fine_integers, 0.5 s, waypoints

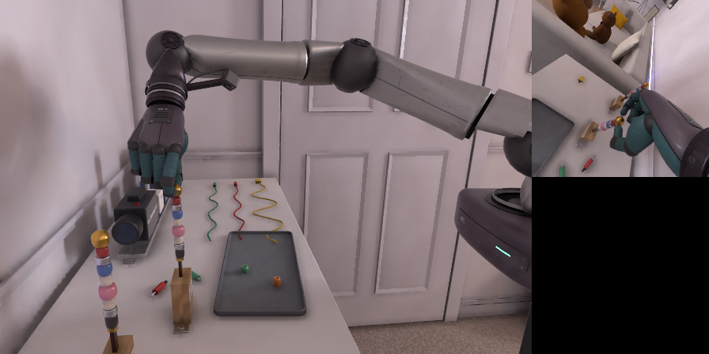R 652 48 218, 1 -1 -100, -7 100 -1, 11, tips 17 28 107, 17 66 108, 6 43 74, -10 40 66, -21 39 60. Base. Camera 507 572 401, 1 -96 -28, -100 -1 0
65175,4768,21817,-1139,31250,-120,1124,1737,2815,10679,1744,6556,10843,605,4323,7431,-974,3990,6566,-2113,3915,5959,0,0,0

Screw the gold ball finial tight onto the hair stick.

65030,4696,21695,-2525,31285,-52,0,1786,3699,10281,1932,5290,10324,607,4323,7180,-974,3990,6366,-2113,3915,5759,-4,13,1
